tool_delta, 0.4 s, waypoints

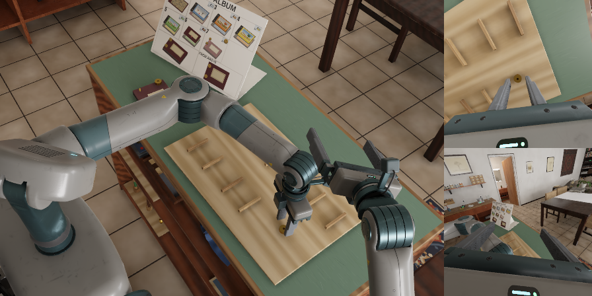R 278 751 617, -9 28 95, 96 28 0, 128. L 206 1109 611, 0 100 0, 32 0 -95, 42. Camera 1159, 2 78 62, 100 -3 0

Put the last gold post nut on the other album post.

R500500500500500500500 L500499526500499500500
